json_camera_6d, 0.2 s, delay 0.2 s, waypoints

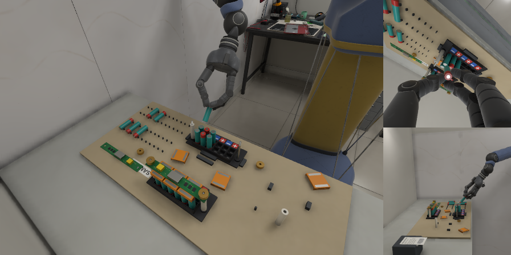R 65 -83 641, -29 95 9, 96 28 5, 3, tips 0 -15 176, 15 17 178, -15 3 175. Base. Camera 529, -5 -74 -67
{"arm": {"position": [0.065, -0.083, 0.641], "rotation": [-0.026, -0.101, 0.995, 0.958, 0.282, 0.054], "gripper": 0.003, "thumb": [0.000, -0.015, 0.176], "index": [0.015, 0.017, 0.178], "middle": [-0.015, 0.003, 0.175]}, "base": [0.000, 0.000, 0.000]}

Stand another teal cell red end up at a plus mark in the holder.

{"arm": {"position": [0.074, -0.070, 0.617], "rotation": [-0.184, -0.337, 0.923, 0.967, 0.107, 0.232], "gripper": 0.000, "thumb": [0.000, -0.009, 0.173], "index": [0.015, 0.007, 0.175], "middle": [-0.015, 0.003, 0.175]}, "base": [0.000, 0.000, 0.000]}
